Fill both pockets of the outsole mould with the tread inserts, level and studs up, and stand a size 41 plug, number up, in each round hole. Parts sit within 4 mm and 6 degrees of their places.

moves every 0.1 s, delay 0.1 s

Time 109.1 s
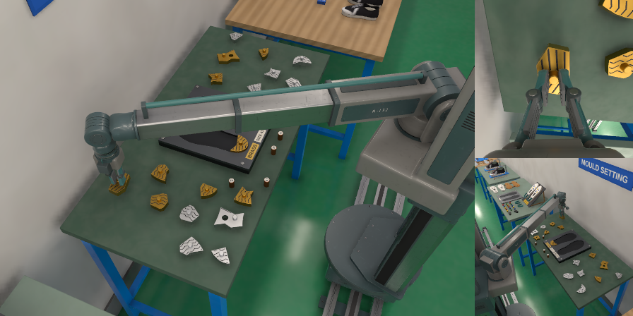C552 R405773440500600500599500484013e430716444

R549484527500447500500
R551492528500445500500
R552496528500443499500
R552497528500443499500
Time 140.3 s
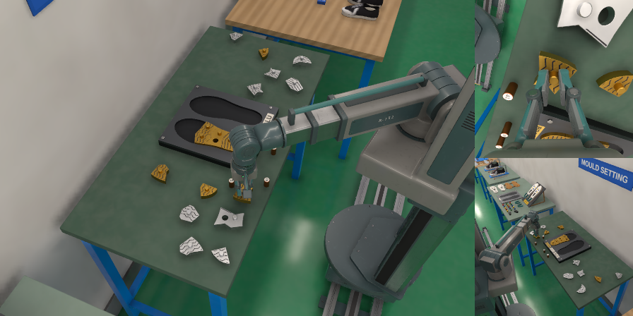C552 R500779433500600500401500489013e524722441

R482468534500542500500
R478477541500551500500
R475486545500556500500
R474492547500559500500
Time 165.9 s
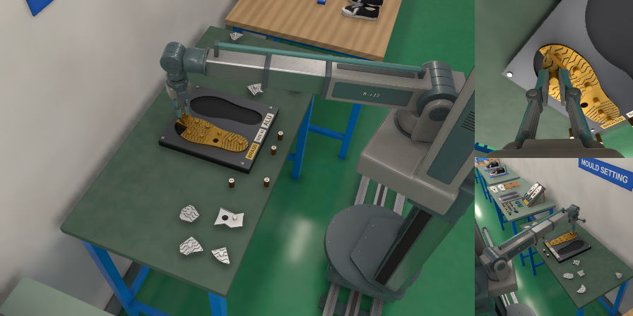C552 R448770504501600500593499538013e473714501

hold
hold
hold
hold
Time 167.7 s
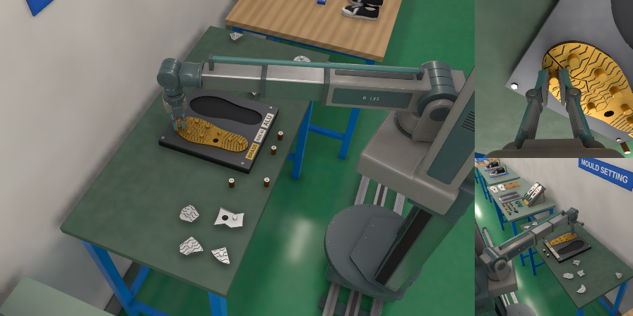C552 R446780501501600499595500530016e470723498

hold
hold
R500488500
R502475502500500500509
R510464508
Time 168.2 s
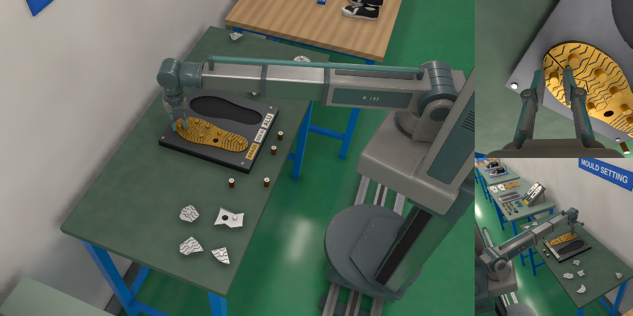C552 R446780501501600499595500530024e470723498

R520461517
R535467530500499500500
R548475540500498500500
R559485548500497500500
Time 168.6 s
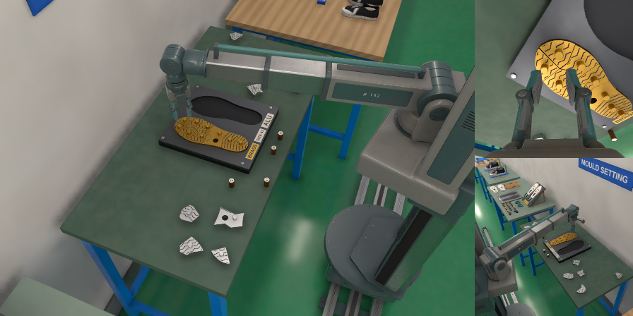C552 R450769505500600499595500530033e475713502

R565492553
R568497556501497500500
R569500557501497500500
R569500557501497500500
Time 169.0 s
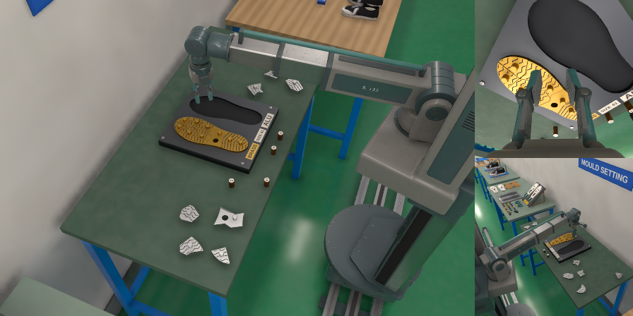C552 R470765521500600499594500533034e494710515

R569500556500497500500
R569500556500497500500
R569500556500497499500
R569500557501497499500
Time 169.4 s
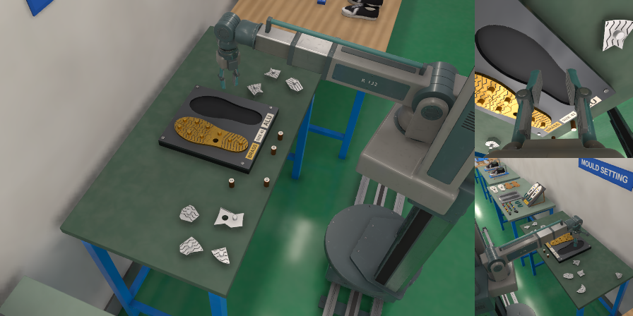C552 R491765539500600499593501536034e514710529

R569500557501497499500
R569500557
R569500556500497500500
R568500556500497500500
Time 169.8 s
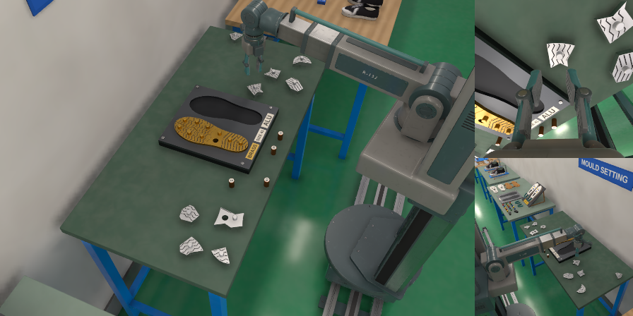C552 R513765557500600499592500539034e534710543

R568501557500497500500
R569508557501497499500
R569515557501497499500
R567521555501497499500
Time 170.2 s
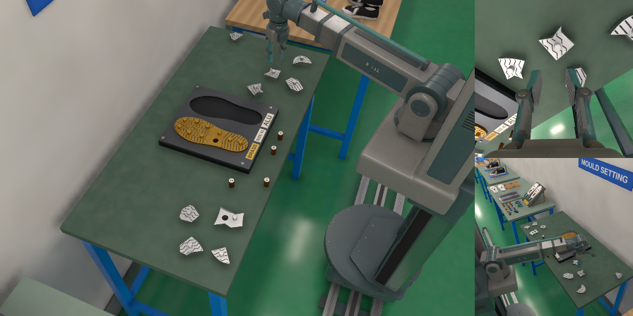C552 R535765574500600499591501542033e553710558

R563524552
R554527544501498499500
R542529535
R526531522
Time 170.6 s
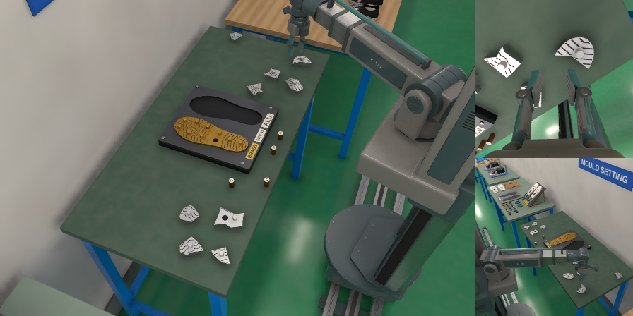C552 R555772591500600499589500545034e569716571

R513531511500499500500
R505528504
R502522501
hold
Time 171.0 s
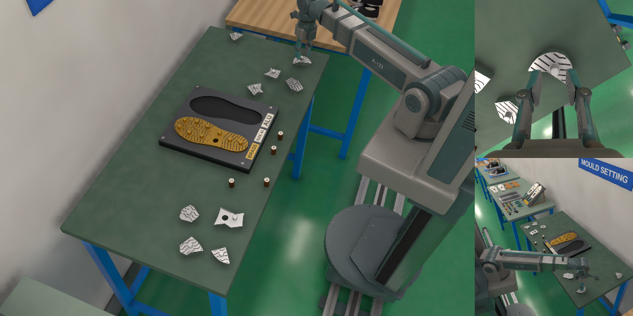C552 R562782596500600499589500546034e575724575

R500507500
hold
R500501500
hold
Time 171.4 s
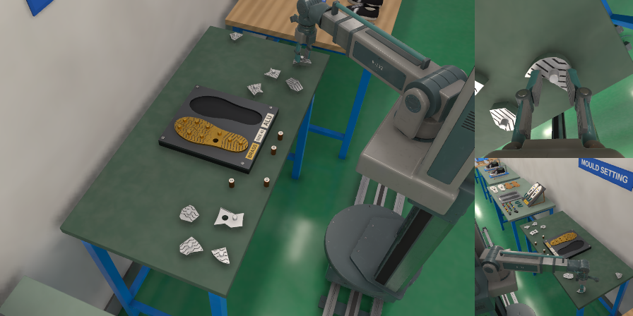C552 R562785596500600499589500546034e575727575

hold
R500500500500500500467
hold
hold
hold
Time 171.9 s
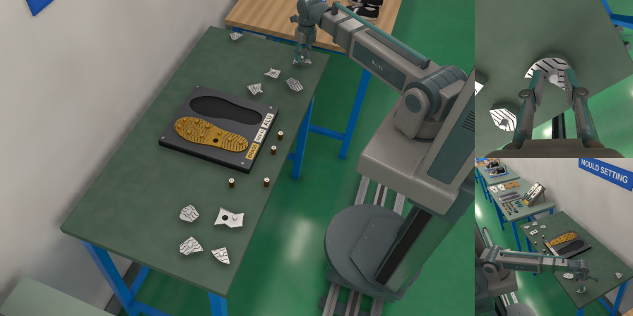C552 R562785596500600500589500546023e575727575

hold
hold
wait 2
R500486500
R499472499500501500500
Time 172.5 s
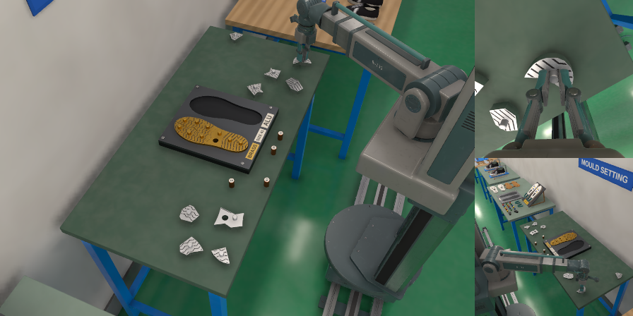C552 R562785596500600500589500546013e575727575

R494461491500507500500
R488458480500514500500
R479463464500524500500
R471469451500533500500
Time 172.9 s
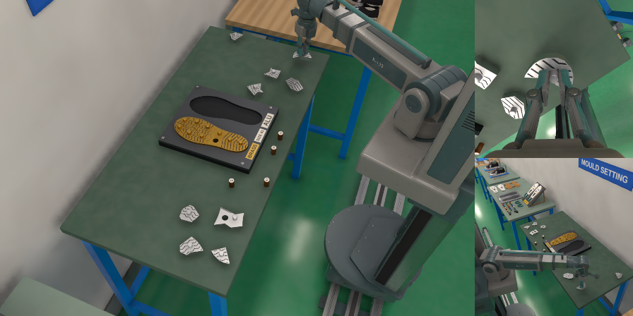C552 R560776594500600500591500541013e574719573

R465478440500540500500
R461486435500545500500
R459493432500547500500
R459497431500548500500
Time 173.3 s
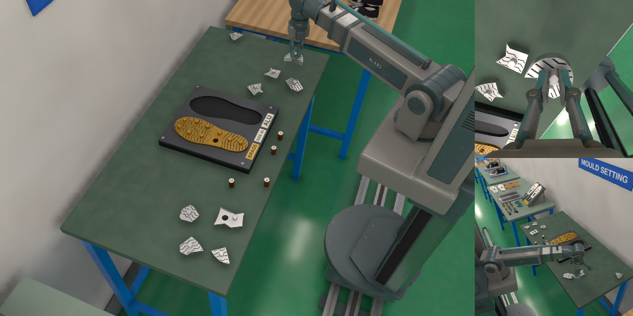C552 R550767577500600500600500503013e566712558

R459499430499548501500
R459500430499548501500
R459500430499548501500
R458500431500548501500
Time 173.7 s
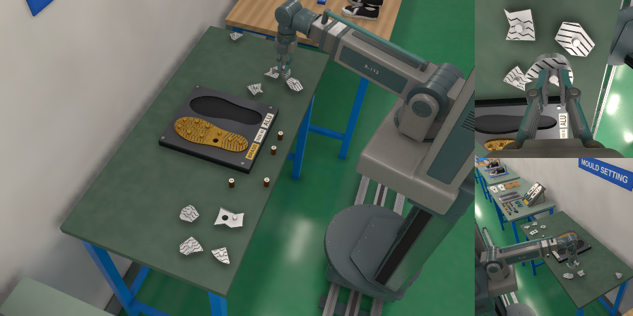C552 R537767556500600500588500453013e556712540

R458500431500548501500
R458501431500548501500
R460504433499547501500
R462508436499545500500
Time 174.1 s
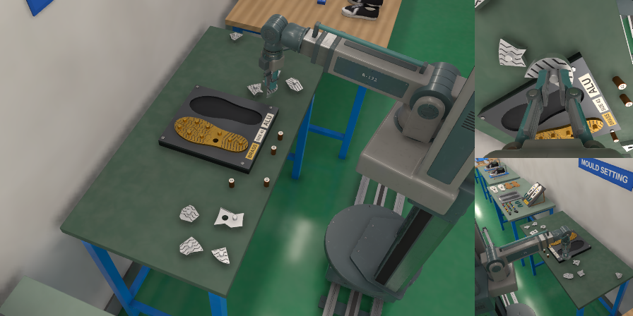C552 R524767534500600501554501416013e546712522

R468511446499538500500
R474512457499530500500
R484509473499519501500
R491505486
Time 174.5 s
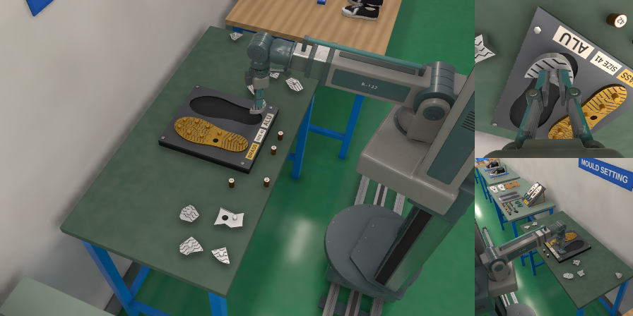C552 R513770516500600500513500401013e537714508

hold
R499500499500502500500
R500500500
hold
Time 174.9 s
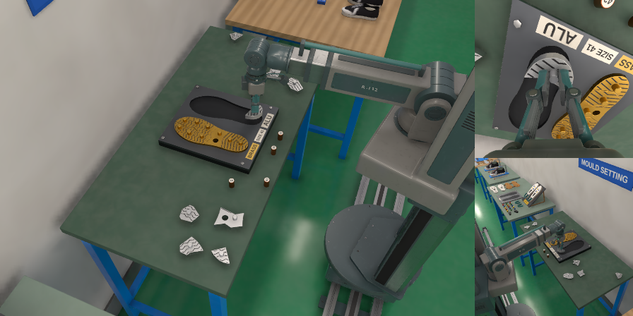C552 R511771513499600500504500400013e535715506

hold
R500507501
R500513501500499500500
R500518501
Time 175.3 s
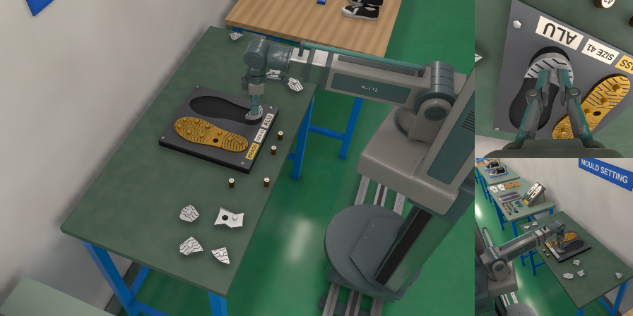C552 R511772513500600500504500400013e535716506

R501518500
R501518500
R500517500
R500513500
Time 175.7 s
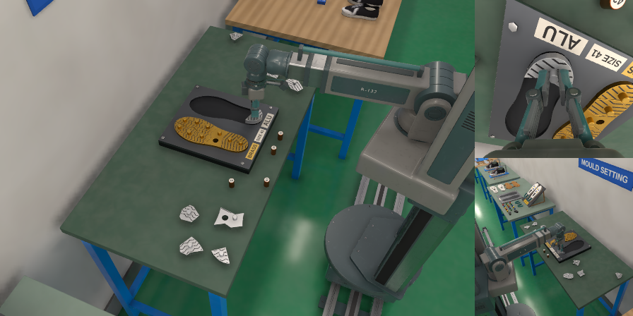C552 R511778513500600500505500400013e535720506

hold
hold
hold
hold
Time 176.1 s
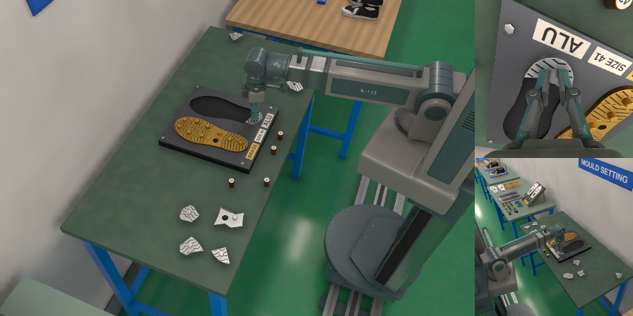C552 R511780513499600500505500400013e535723506

hold
R500501500500500500511
hold
hold
R500500500
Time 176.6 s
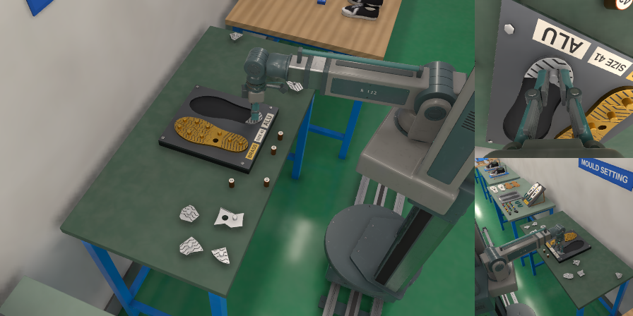C552 R511781513499600500505500400019e535723506

hold
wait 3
R500487500
R501474502500500500509
R507464509
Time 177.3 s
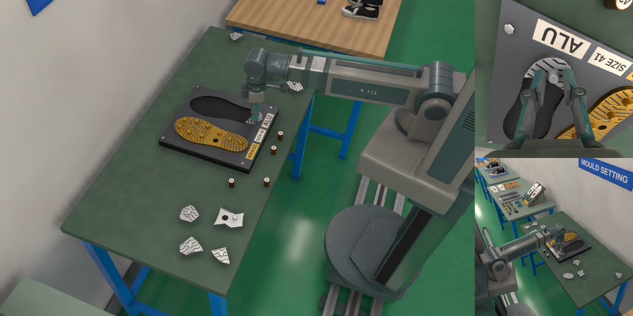C552 R511780513500600500505500400024e535722506

R516461519
R528467533500499500500
R538475545500498500500
R546485554500497500500
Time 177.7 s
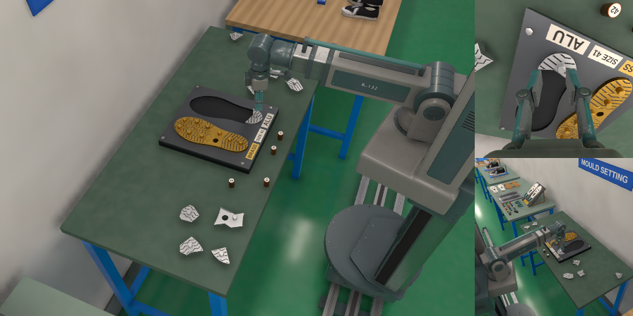C552 R515769518499600500505500400033e539713510

R550494560500497500500
R553505562501497499500
R554515563501497499500
R553522562501497499500
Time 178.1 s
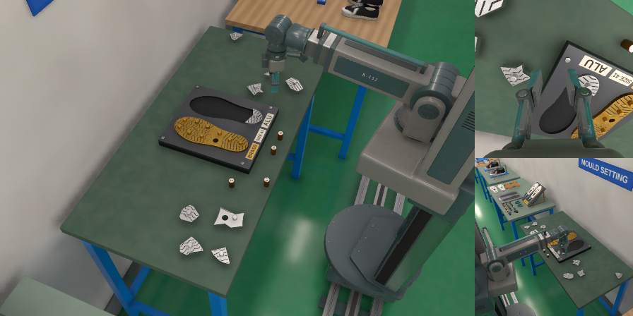C552 R530765535499600499508499400033e552711524

R550525559501497500500
R542527550501497500500
R533529539
R521531525
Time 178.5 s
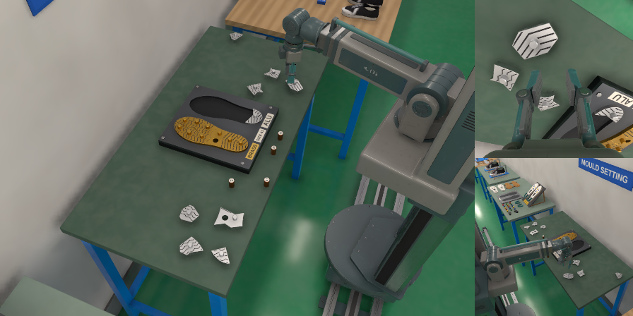C552 R546772554499600499511499401033e565716538

R511531514
R504528506
R501522502
R500514500
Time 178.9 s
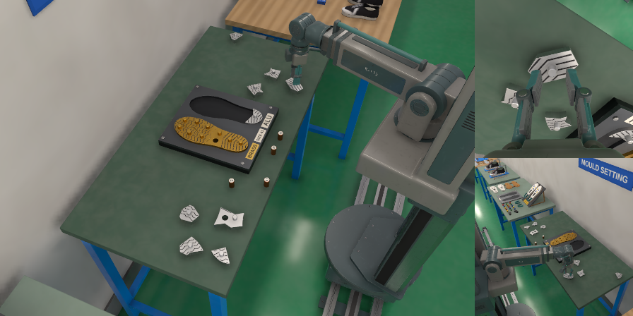C552 R551782560499600500512500401033e569724543

hold
hold
hold
hold
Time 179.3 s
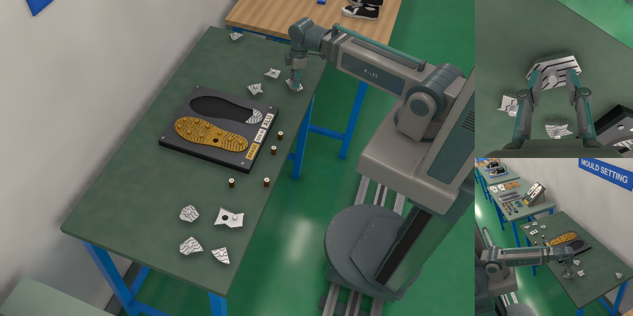C552 R551785560499600500512500401033e569727543

R500500500500500500467
hold
hold
hold
hold
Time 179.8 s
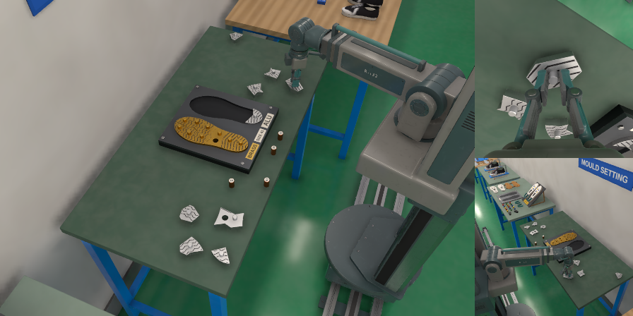C552 R551785560499600500512500401014e569727543

hold
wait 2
R500486500
R499472499500498500500
R494461494500492500500
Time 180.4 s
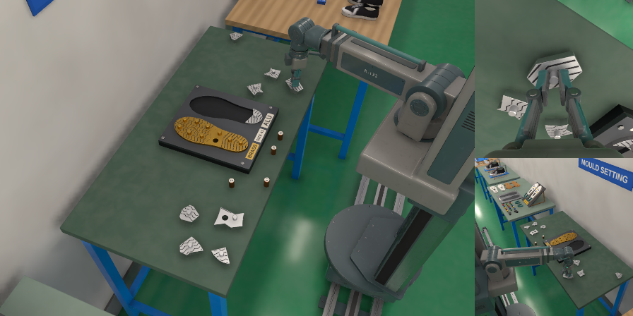C552 R551785560499600500512500401013e569726543

R487459488500483500500
R477463478500471500500
R468469471499460500500
R461478464499451500500
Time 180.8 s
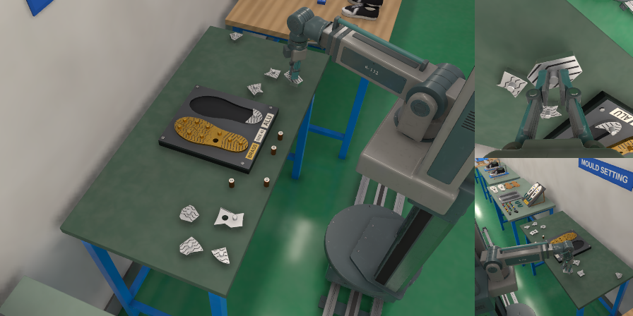C552 R548773557499600500527500404013e566717540

R457486461500446500500
R455493459500444500500
R455497458500443500500
R454499458499442500500
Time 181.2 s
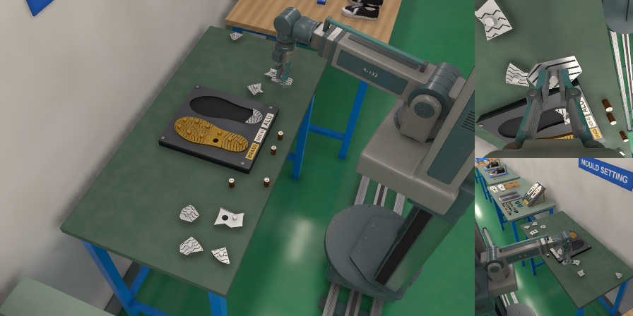C552 R535767546500600500573500432013e555712531

R454500458499442500500
R454500458499442500500
R455501458500443500500
R456503459500444500500
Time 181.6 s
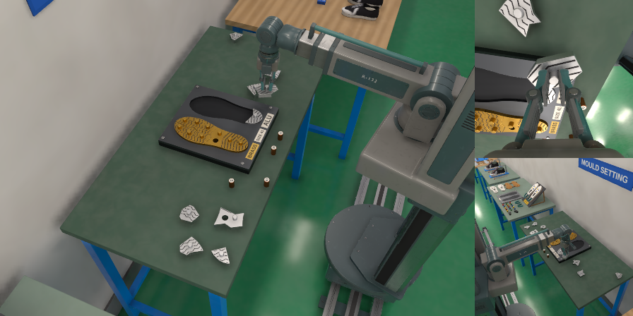C552 R520767533501600500599499488013e542712522

R458507462500447500500
R464510468499455500500
R472512475499465500500
R483509484499477501500
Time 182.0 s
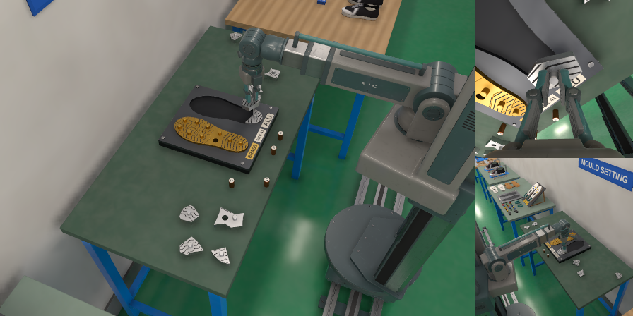C552 R507769521501600500590499545013e530713512

hold
hold
R499500499
hold
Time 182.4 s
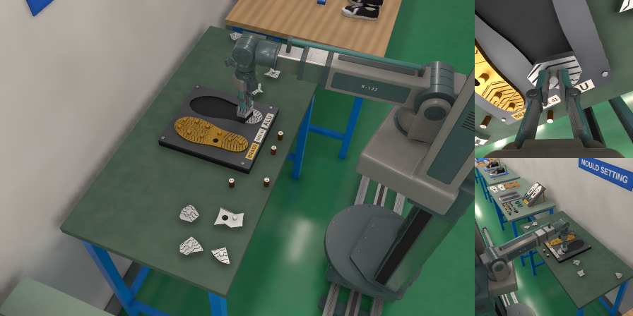C552 R503771517500600500579500561013e527715509

hold
R500506500
R500513501
R500518501
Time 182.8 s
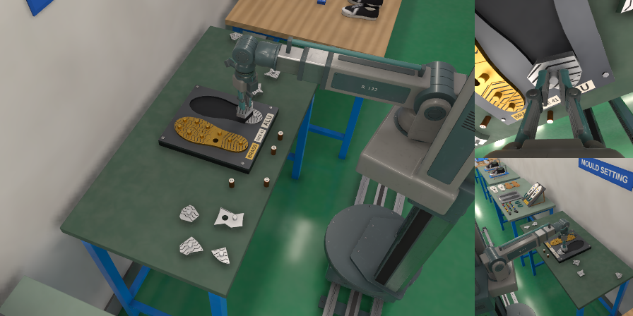C552 R503772517500600500579500562013e526715509

R500519501
R500518500
R500517500
R500512500
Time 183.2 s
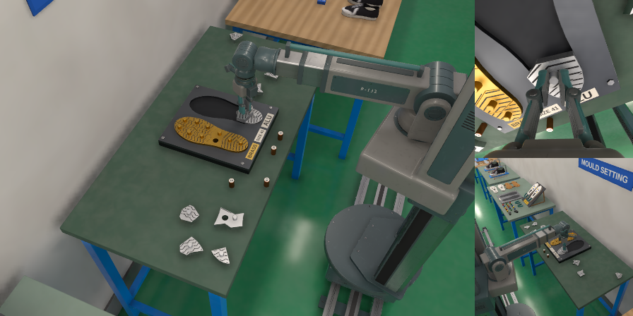C552 R503778517500600500579500562013e526720510

hold
R500502500
hold
hold
R500501500500501500511
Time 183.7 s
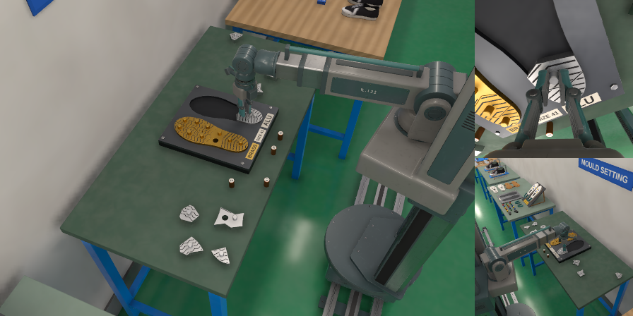C552 R503780517500600500579500562013e526723510

hold
hold
R500500500
hold
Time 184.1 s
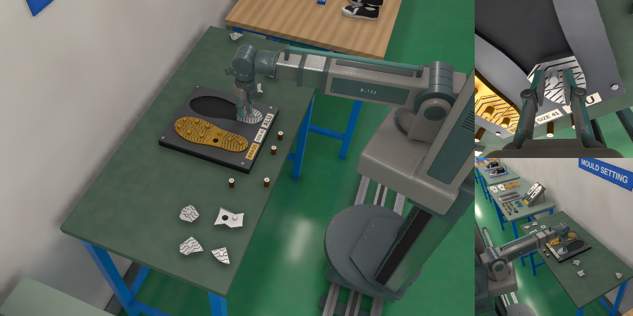C552 R503781517500600500579500561024e526723510

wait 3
R500487500
R500474498500498500509
R499464488500492500500
R498461474500484500500
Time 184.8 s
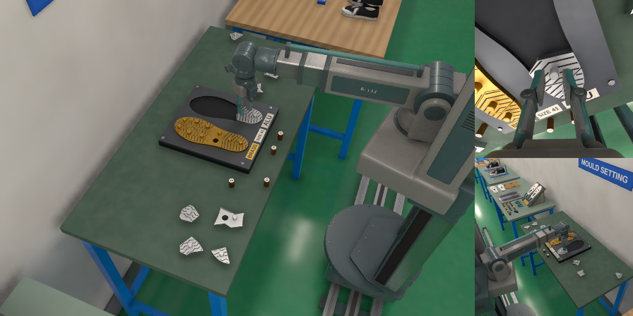C552 R502776517500600500579500562024e526720509

R496467456500473500500
R495475440500463500500
R494485427500454499500
R493493419500450500500
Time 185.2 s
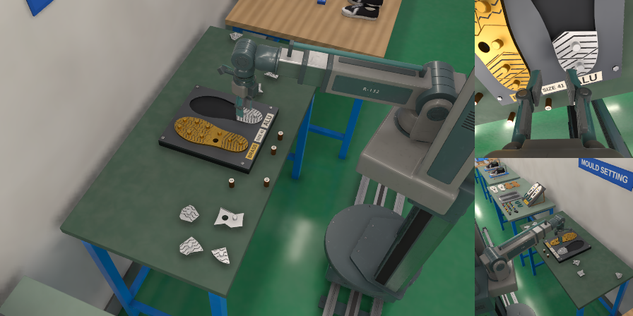C552 R501766503500600500557500582033e526712500

R493497416500447500500
R493499414500447500500
R493500414500446500500
R493501414499446500500
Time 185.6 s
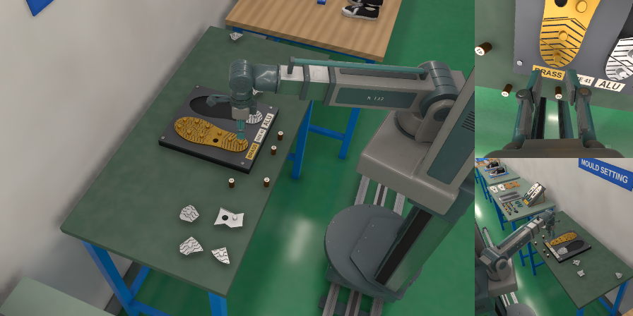C552 R499765477500600501504499600033e524710479

R493501414499446500500
R493502414499446499500
R493508414499446500500
R493515414499447500500
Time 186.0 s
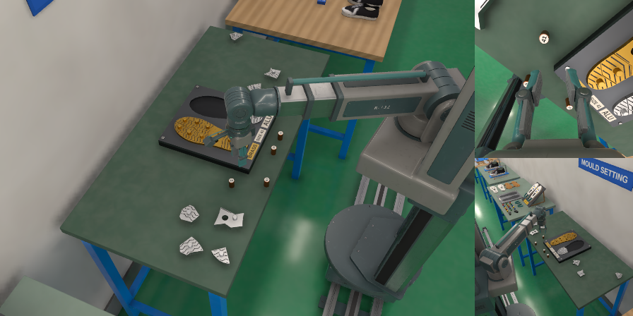C552 R496765450500600501448499585033e521710456

R493521416499448500500
R493524421500451500500
R494527433500458500500
R496528447499467500500
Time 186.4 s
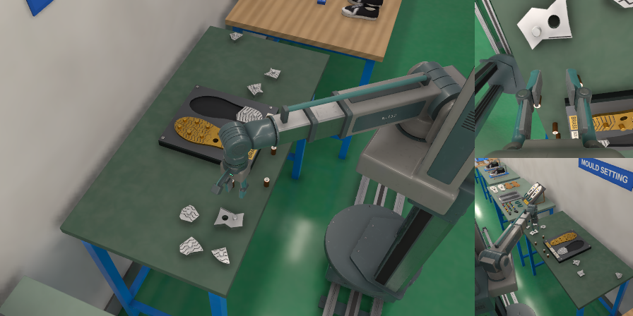C552 R494771424500600501411499545033e518715434

R498531467499479500500
R499531483
R499528494
R500521498
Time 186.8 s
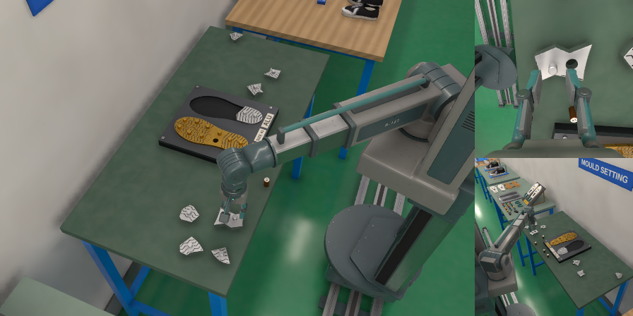C552 R493781413500600501403500523033e516722423

R500514499
hold
hold
hold
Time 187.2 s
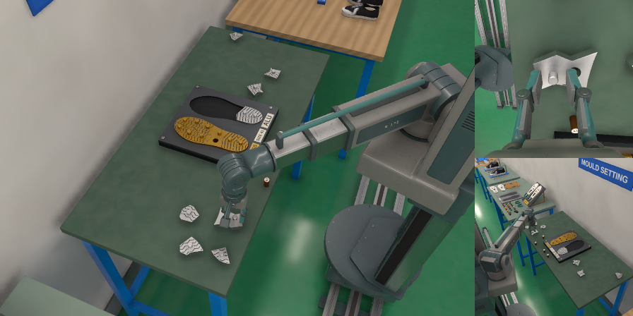C552 R493785413500600500403500523033e516727422

hold
R500500500500499500467
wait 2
R500500500500500500500
hold
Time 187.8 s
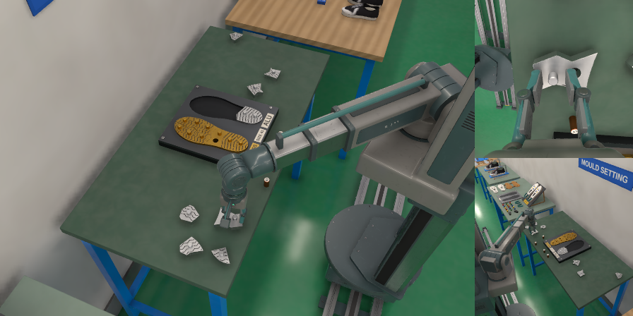C552 R493785413500600500402500522028e516727422

hold
hold
hold
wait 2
R500486500
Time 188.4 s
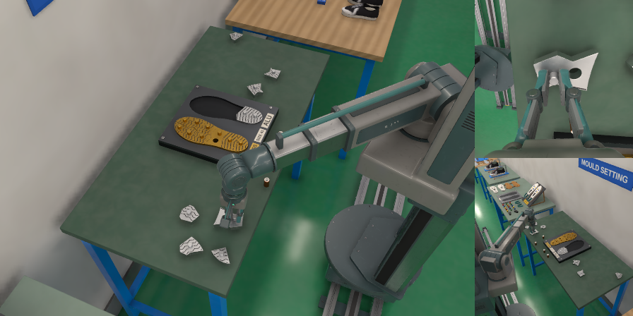C552 R493785413500600500402500522013e516727422

R500472502500501500500
R500461512500506500500
R500458526500512500500
R499462545500521500500
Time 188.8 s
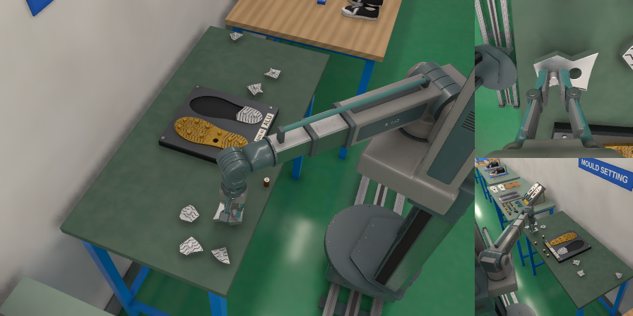C552 R493777414500600500403500525013e516722423

R498468562500529500500
R498478574500536500500
R498486582500539500500
R498493585501541500500
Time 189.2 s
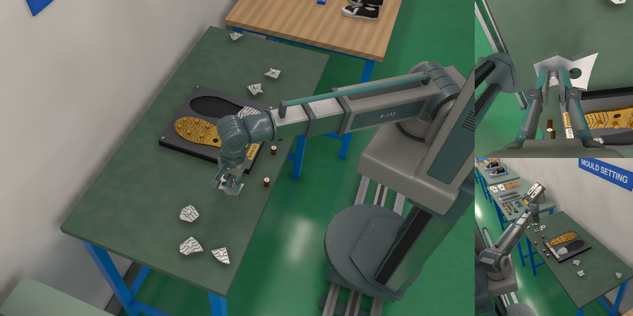C552 R492768433500600500415500553013e516713438

R498497587501541500500
R498499587501542500500
R498500587501542500500
R499500587501542500500
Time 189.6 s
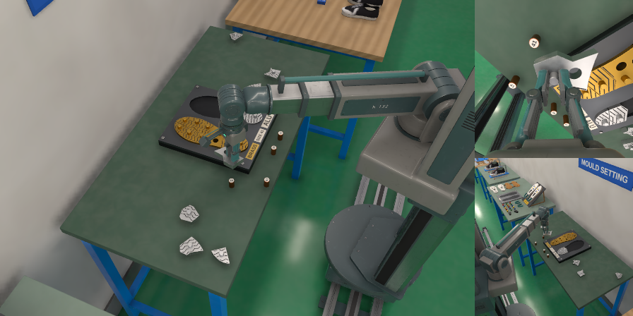C552 R492767460500600500447500585013e517712460

R499500587501541500500
R498500587501541500500
R498501586500541500500
R498504584500541500500
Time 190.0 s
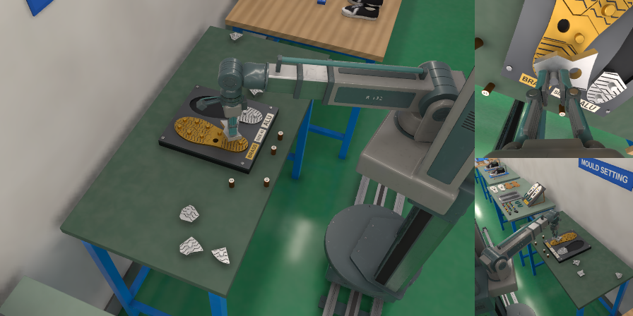C552 R491767488500600500490500599013e516712483

R498507580501539500500
R499510568501533500500
R499511553501525500500
R499509534501516500500
